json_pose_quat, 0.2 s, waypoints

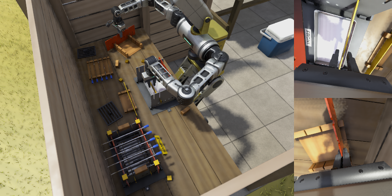R 388 -522 80, 0 0 -100, 31 -95 0, 3. L 384 50 85, 0 0 -100, 100 -3 0, 24. Base. Camera 704 763 1096, -20 -52 -83, -91 42 -4
{"right": {"position": [0.388, -0.522, 0.080], "rotation": [0.000, -0.988, -0.155, -0.002], "gripper": 0.003}, "left": {"position": [0.384, 0.050, 0.085], "rotation": [0.001, 0.717, 0.697, 0.001], "gripper": 0.024}, "base": [0.000, 0.000, 0.000]}

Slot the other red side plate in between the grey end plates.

{"right": {"position": [0.388, -0.522, 0.086], "gripper": 0.000}, "left": {"position": [0.384, 0.050, 0.091], "rotation": [0.001, 0.717, 0.697, 0.000]}}
